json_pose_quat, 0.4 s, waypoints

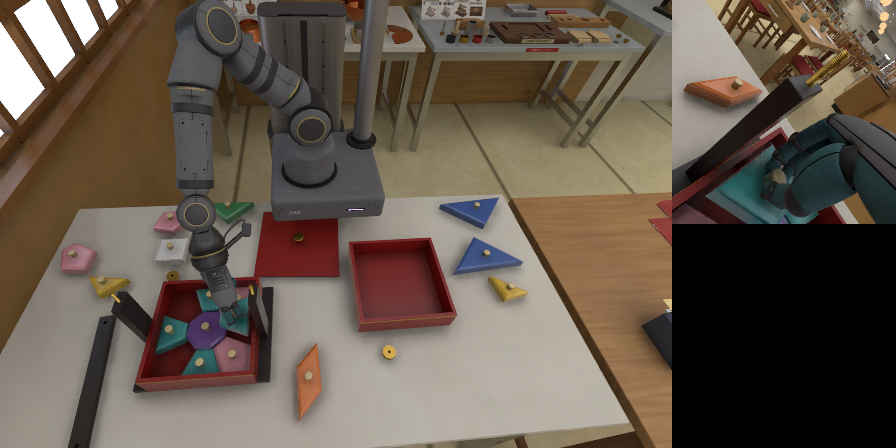R 434 -171 114, 4 1 -100, 97 24 4, 7, tips 13 28 104, 21 47 105, 5 48 105. Base. Camera 747 -20 754, -63 9 -77, 10 99 4
{"arm": {"position": [0.434, -0.171, 0.114], "rotation": [0.013, 0.615, 0.788, 0.017], "gripper": 0.007, "thumb": [0.013, 0.028, 0.104], "index": [0.021, 0.047, 0.105], "middle": [0.005, 0.048, 0.105]}, "base": [0.000, 0.000, 0.000]}

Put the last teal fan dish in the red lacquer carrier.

{"arm": {"position": [0.434, -0.166, 0.082], "rotation": [0.020, 0.617, 0.786, 0.024], "gripper": 0.000, "thumb": [0.014, 0.034, 0.102], "index": [0.020, 0.044, 0.104], "middle": [0.005, 0.045, 0.104]}}
